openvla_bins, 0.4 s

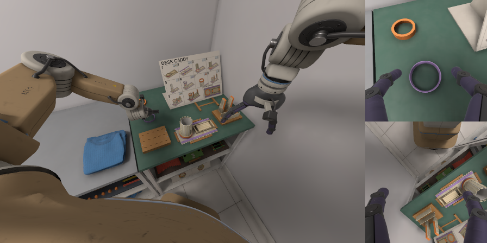R 211 12 406, 0 64 77, -95 -24 21, 126, tips 0 -74 146, 0 74 147. L -208 -52 730, -9 -5 99, 99 -10 9, 87, tips 0 52 146, 0 -51 147. Base. Head 19 50. Camera 587, 0 -64 -77

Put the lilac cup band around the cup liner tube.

128 128 128 128 128 128 255 128 128 128 128 128 128 127 134 137 128 128 128 177 128 128 128 128 128 128 128 128 128 128 128
